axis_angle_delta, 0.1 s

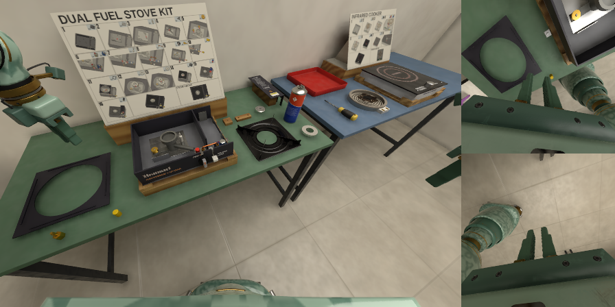R 327 -426 259, 0 -1 -100, 34 -94 1, 14. L 458 422 242, 0 0 -100, -34 -94 0, 20. Base. Head 0 50. Camera 151 3 545, 65 0 -76, 0 -100 0

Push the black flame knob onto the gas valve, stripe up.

right position: 0.1 -0.2 -0.1; rotation: 0.87 0.49 -0.02 0.2
left position: 0.1 -0.2 0.1
base: 1.5 -2.9 2.3
